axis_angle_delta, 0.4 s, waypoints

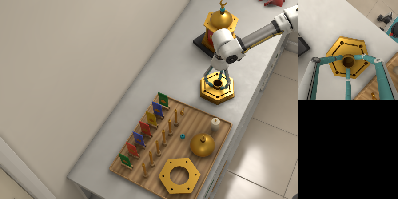R 477 -455 893, 0 0 -100, 0 100 0, 40, tips 0 -26 199, 23 14 199, -23 14 199. Base. Camera 268 535 2274, 28 -48 -83, -91 -40 -8

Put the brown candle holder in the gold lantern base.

position: 0.0 0.0 -0.1; gripper: 4.0; thumb: 0.0 -0.1 0.0; index: 0.1 0.0 0.1; middle: -0.1 0.0 0.1
base: 0.0 0.0 0.0
